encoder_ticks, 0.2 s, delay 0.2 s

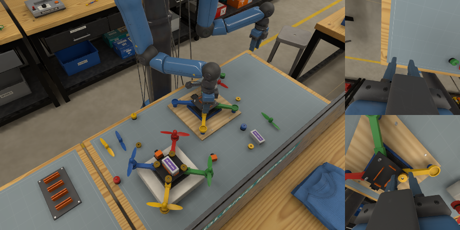R joints -31 8 97 0 -105 -31, 427 -10 882, 0 0 -100, 88 -48 0, 33. L joints 67 -9 121 0 -112 -57, 191 480 910, 0 0 -100, 18 -98 0, 33. Torso joints 748. Base. Camera 984 -478 1720, -55 29 -78, 47 88 0
1700,2140,3152,2049,850,1696,33,2814,1944,3428,2048,772,1399,33,748,0,0,2048

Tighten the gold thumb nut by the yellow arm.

1698,2137,3156,2047,853,1135,33,2813,1944,3428,2048,772,1400,33,748,0,0,2048
